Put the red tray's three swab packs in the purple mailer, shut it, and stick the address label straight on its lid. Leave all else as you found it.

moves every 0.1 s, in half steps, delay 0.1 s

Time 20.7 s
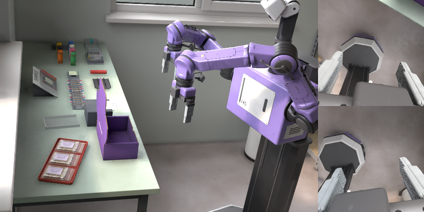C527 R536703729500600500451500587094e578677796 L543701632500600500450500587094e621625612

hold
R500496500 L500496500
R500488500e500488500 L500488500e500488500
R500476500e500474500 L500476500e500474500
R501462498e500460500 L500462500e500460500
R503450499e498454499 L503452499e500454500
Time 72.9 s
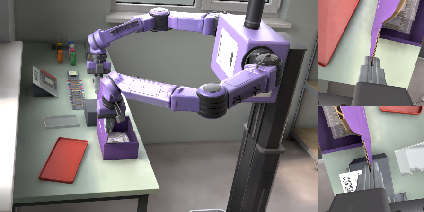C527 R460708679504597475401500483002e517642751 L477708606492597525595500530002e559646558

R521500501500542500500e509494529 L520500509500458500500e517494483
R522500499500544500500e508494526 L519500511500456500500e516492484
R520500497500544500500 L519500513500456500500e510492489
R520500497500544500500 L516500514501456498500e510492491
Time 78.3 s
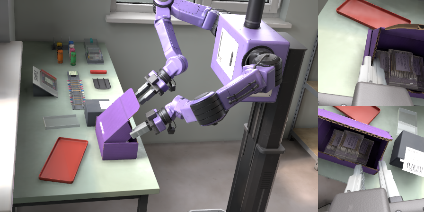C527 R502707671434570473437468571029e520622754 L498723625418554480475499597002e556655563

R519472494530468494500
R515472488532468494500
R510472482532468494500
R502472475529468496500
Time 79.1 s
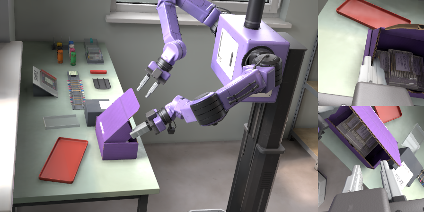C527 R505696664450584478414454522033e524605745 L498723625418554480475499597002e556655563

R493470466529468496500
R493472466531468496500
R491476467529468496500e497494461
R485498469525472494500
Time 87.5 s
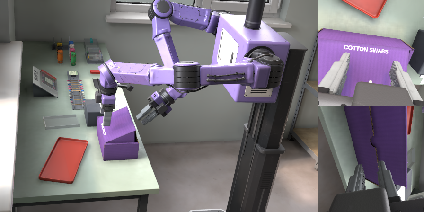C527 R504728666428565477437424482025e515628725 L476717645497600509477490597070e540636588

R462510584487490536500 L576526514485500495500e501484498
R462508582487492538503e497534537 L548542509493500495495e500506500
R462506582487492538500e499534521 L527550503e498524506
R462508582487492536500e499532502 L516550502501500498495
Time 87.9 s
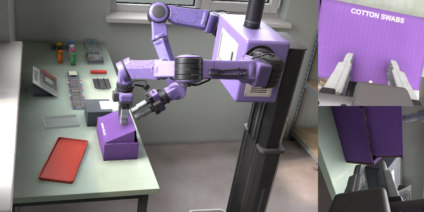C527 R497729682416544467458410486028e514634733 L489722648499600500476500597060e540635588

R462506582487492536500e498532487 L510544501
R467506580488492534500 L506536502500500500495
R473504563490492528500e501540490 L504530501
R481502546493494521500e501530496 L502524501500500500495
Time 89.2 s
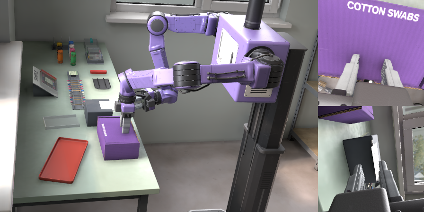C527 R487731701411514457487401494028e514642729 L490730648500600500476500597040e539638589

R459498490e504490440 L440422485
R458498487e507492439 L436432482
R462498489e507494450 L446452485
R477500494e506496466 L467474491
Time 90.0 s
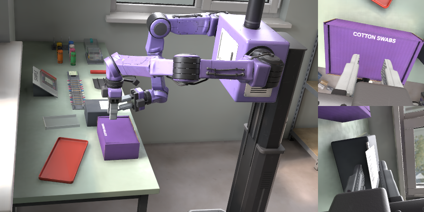C527 R477730698411514457487401494028e516640716 L477715644500600500476500597040e538634593

hold
hold
R498500499503500499500
R498490499e502488488
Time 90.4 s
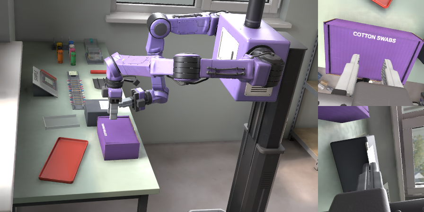C527 R477730698411513457488401495000e516640717 L477715644500600500476500597040e538635593

R497476497e504474472
R498452489e509450463
R501436473503500499500e514436460
R512444443503500497500e518434455
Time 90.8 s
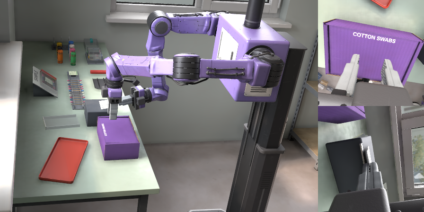C527 R477725697411514457487401494000e517632711 L477715644500600500476500597040e539635592

R524468413502500494500e521458452
R532490392502500494500e517474457
R534504385503500492500e519490458
R533508382501500492500e513498469 L499500502
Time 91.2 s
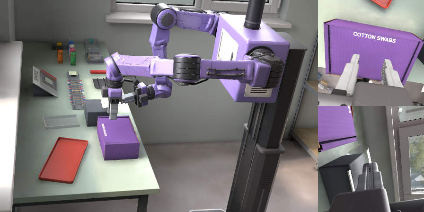C527 R481719681411518457484402493000e521626703 L477715644500600500476500597040e538635592

R535510383501498492500e506508483
R534508385501498492500e499514496
R534508391503498492500e499520496
R527506412503498492500e504516489
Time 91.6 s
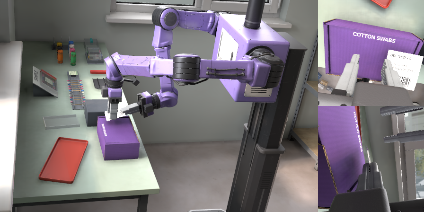C527 R487721659412523457479403492000e521628700 L477715645500600500476500597040e538635593

R519504435e499514496
R511504464
hold
R503502499
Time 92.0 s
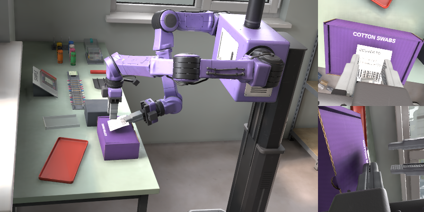C527 R491722648413525457476403491000e521630699 L477715644500600500476500597040e538635593

hold
hold
R498508499 L501518498
R499520497 L502540501
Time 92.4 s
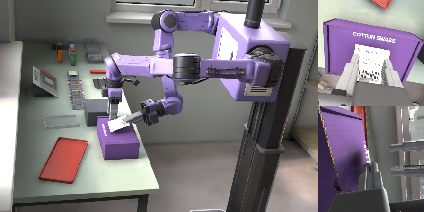C527 R491722648413525457476403491000e521631699 L477715645500600500476500597040e538635593

R501528498 L504560501
R501528498 L504566501e499542508
R500516500 L504558501
L502542501
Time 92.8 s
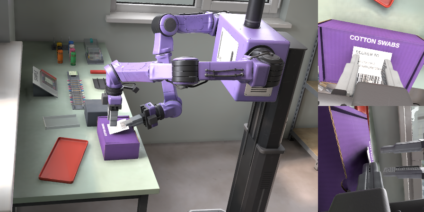C527 R491727647413525457476403491000e522635698 L478726645500600500476500597040e538642595

R500500500 L500526500
L500520500
L500512500
hold
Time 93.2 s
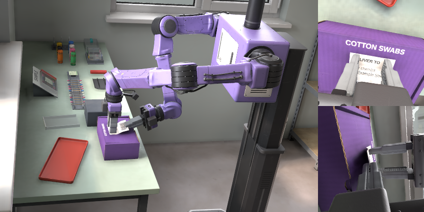C527 R491727647413525457476403491000e522635698 L478730645500600500475500597040e538644596

L500508500
hold
hold
R500500500500498500510
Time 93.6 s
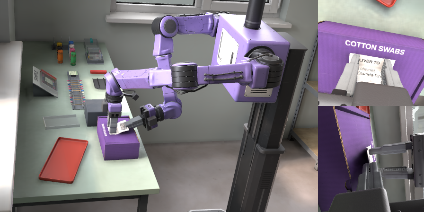C527 R491727647413525457476403491000e522635698 L478730645499600500475500597040e538644596

hold
hold
hold
R508498503
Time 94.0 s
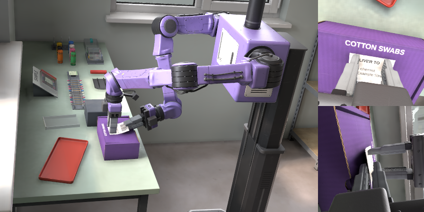C527 R491727647414525456476403491010e522635698 L478731645499600500475500597040e538644596

R525494509
R551494512501502498500
R578494515
R579518511
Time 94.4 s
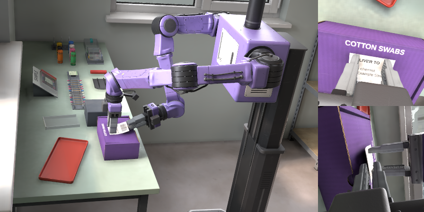C527 R497726649414526457476403491010e521636699 L478731645499600500475500597040e538644596

R551556501
R515572493
R487556489e508548494
R480530491e500522506 L506508500
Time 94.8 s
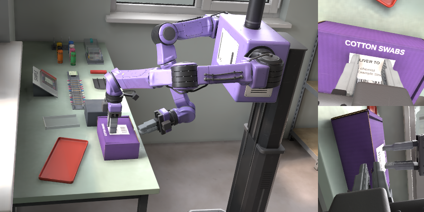C527 R506735649414526457476403491010e523647698 L478731645499600500475500597040e538644596

R484512497 L518508504
L531508507501500498500
L541508510
R497500497 L545508510
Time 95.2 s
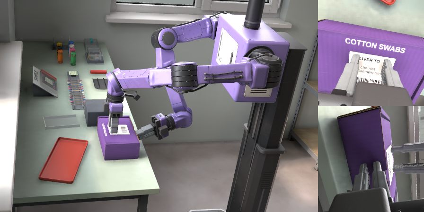C527 R503737648414526457476403491010e523649698 L481731646499600500475500597040e538642593

L545508510
L543506511e503496484
L543506511e503500486
L543506511
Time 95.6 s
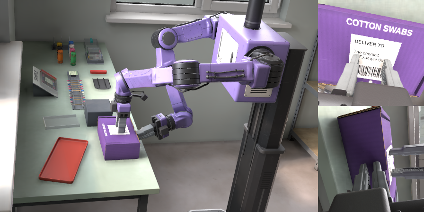C527 R503737648414526457476403491010e523649698 L488731647498600500475500597040e539640590

L541506510
L533506508
hold
R497498501
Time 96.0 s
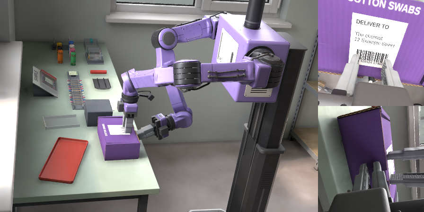C527 R503737648414526457476403491010e523649698 L494731649499600500476500597040e539638589

L504504501
hold
hold
R508490507 L502490501
R520482516500500500504 L503472499501500498506
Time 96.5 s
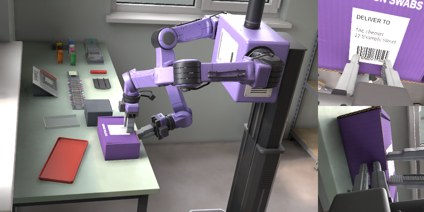C527 R503737648414526457475404491010e522648699 L495731649499600500475500597040e539638589

R534472525 L507450492e507470479
R539466533499500502525 L519434483500500500515e512462466
R531458551499500502500 L535428468
R518454568499500502529 L548430453500500500513
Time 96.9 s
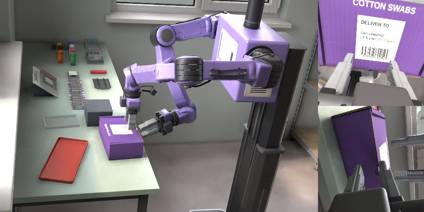C527 R509732653414526457475404491039e520645703 L497722647500600500476500597061e542631583

R505452580 L555434447
R498452582500500500513 L552438449501500498506e545454433
R497460569 L543450458e537470449
R497472550 L532464469e530478462
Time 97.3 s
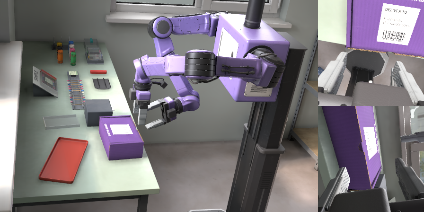C527 R510723668414526457475404490081e516637713 L506710638499600501476499597080e549622571

R499486527 L519480483e515488482
R498496512
hold
hold
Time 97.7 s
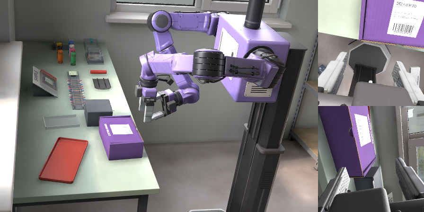C527 R510720673414526457475404491081e516635715 L509706635500600501476499597080e551620568

hold
hold
hold
hold
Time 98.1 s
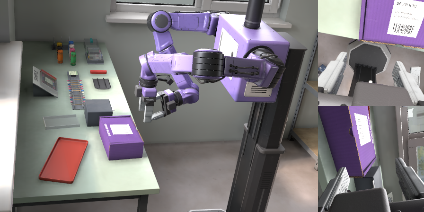C527 R510720673414526457476403491081e516636715 L509706635500600500476500597080e551620569

hold
hold
hold
hold
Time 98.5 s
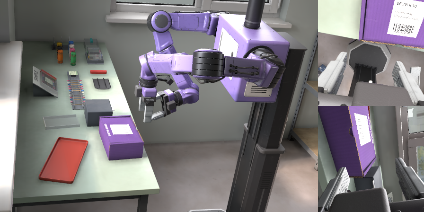C527 R510720673414526457475404491081e516636715 L509706635500600500476500597080e551620569

done
